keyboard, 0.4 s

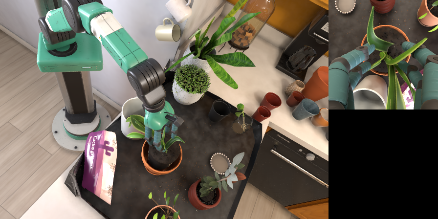R 138 644 294, 38 89 -23, -60 6 -80, 42, tips 18 -20 150, 18 38 149, -18 34 150, -18 -30 150. Camera 891, 17 84 52, 98 -20 0

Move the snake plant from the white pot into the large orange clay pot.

> f29 s2 q2 x15
